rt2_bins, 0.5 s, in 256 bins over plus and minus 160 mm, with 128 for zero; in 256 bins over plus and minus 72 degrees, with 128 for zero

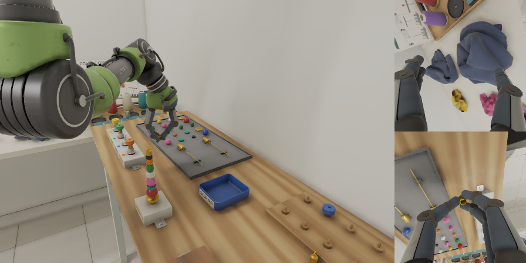R 406 -171 113, -7 7 -100, -72 69 10, 0, tips 0 -8 144, 12 11 147, -12 6 146. L 520 467 148, 49 27 -83, -80 -25 -55, 126, tips 0 75 145, 12 -74 147, -12 -74 147. Base. Camera -157 -542 419, 84 37 -40, 41 -91 1

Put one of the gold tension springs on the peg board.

0 108 38 124 128 128 115 255 128 128 128 128 128 128 128 128 128 128 128 128 128 128 128 0 128 128 128 128 128 128 128 128 128 128 128 128
